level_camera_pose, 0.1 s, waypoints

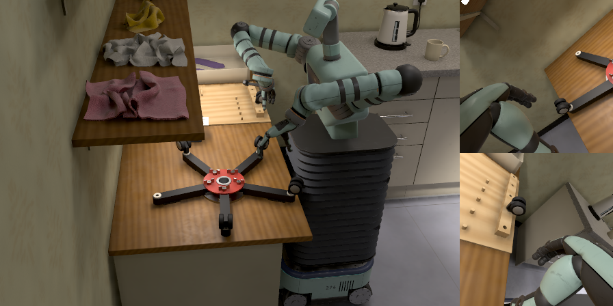R 165 976 1936, 0 100 -4, 45 3 89, 61, tips 13 3 104, 20 76 105, 5 76 105. L 138 811 1287, 0 100 0, 96 0 29, 81, tips 13 10 103, 18 -89 104, 3 -90 105. Base. Camera 1123, 0 54 84, 100 0 0
R541744734500600496545503589061t500500500i500500500m500500500 L535703572500600500596500529081t500500500i500500500m500500500 B500500500

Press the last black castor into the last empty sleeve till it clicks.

L534703572500600501596500528081 B500418501
